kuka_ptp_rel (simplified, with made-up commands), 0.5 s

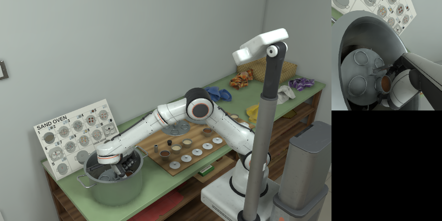R joints -55 37 88 -66 90 70, 486 374 83, -17 -28 -95, 86 -51 0, 39, tips 21 24 177, 21 108 178, 9 62 104, -14 57 91, -31 56 82. Torso joints 470. Base. Camera -504 925 1110, 67 -54 -51, -64 -77 -2

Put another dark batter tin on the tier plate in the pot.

PTP_REL {A1 0.00, A2 -1.87, A3 -0.30, A4 -0.54, A5 2.17, A6 -2.30}
GRIP(39.2)
